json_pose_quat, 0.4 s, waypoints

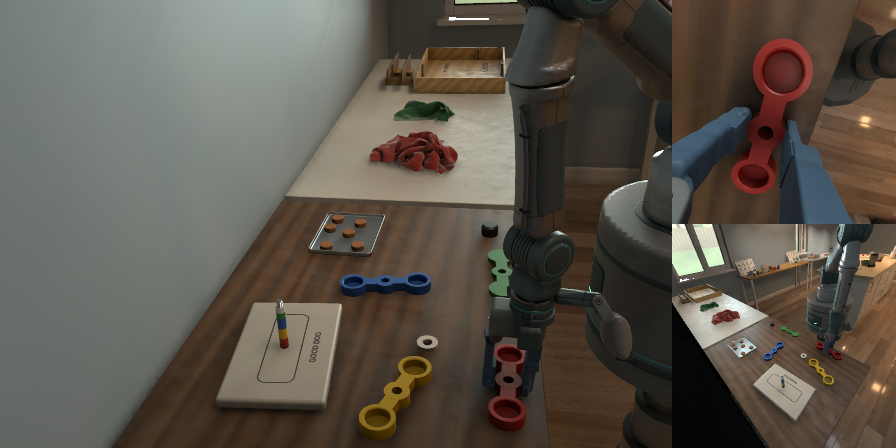R 266 251 14, 2 2 -100, -100 -9 -2, 41. Base. Camera 233 1086 725, 33 -83 -45, -94 -35 -6
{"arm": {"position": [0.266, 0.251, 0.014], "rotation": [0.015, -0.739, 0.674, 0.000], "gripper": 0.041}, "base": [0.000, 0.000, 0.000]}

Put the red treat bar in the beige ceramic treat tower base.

{"arm": {"position": [0.267, 0.252, 0.026], "rotation": [0.014, -0.733, 0.680, 0.000], "gripper": 0.031}}
